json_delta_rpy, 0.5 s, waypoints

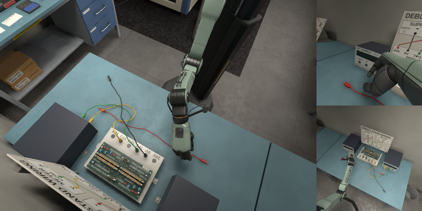R 503 494 85, -19 45 -87, 74 65 17, 10, tips 20 36 148, 21 77 150, 8 52 90, -13 48 80. Base. Camera 716 510 816, -26 -36 -90, -86 51 4

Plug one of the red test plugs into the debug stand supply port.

{"arm": {"position": {"x": -37.7, "y": 32.7, "z": -44.0}, "rotation": {"roll": 13.1, "pitch": 19.1, "yaw": -7.9}, "thumb": {"thumb_x": -0.1, "thumb_y": 0.2, "thumb_z": 0.0}, "index": {"index_x": -0.2, "index_y": -0.2, "index_z": 0.0}, "middle": {"middle_x": 0.1, "middle_y": 0.4, "middle_z": -0.4}, "ring": {"ring_x": 0.0, "ring_y": 0.0, "ring_z": 0.1}}, "base": {"forward": 0.1, "left": 0.0, "turn_left": 0.0}}
